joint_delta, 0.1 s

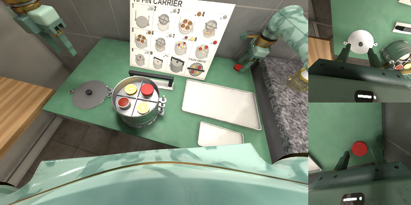R joints 81 54 -66 53 111 -110 -37, 566 -525 27, -1 0 -100, 93 -36 0, 64. L joints 122 50 -102 95 143 -115 60, 519 288 196, 0 0 -100, -36 -93 0, 52. Torso joints 271. Base. Camera 158 -5 436, 46 -4 -89, -8 -100 0

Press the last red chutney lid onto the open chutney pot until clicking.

R500499500501499501501500 B500500500
